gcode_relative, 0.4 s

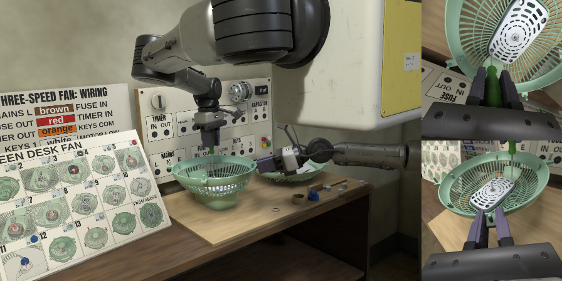R 405 -156 133, 74 62 -26, 65 -76 0, 16. L 571 -96 193, 0 0 -100, -25 97 0, 22. Base. Camera -314 591 431, 77 -60 -20, -62 -78 -6

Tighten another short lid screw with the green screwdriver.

T1 G91 G1 X0.0 Y0.0 Z0.0 A0.0 B0.0 C0.0 S8.8
T2 G91 G1 X0.7 Y-0.1 Z-0.2 A0.0 B-0.3 C-43.8 S14.0
